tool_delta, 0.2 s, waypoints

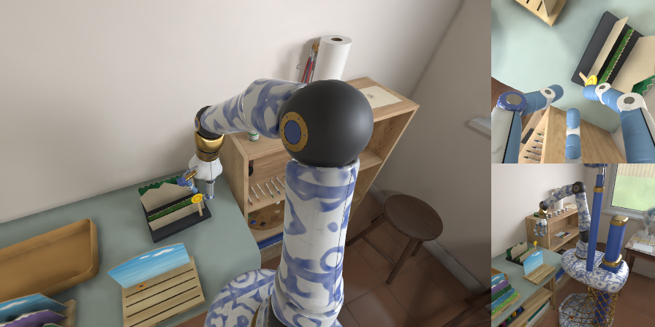R -131 552 432, -20 98 -3, -44 -6 90, 29, tips 0 -22 146, 19 11 147, -19 11 147. Base. Camera 775, 0 71 71, 100 0 0

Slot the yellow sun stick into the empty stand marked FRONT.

R498542512497485494501i500500500m500500500 B500500500
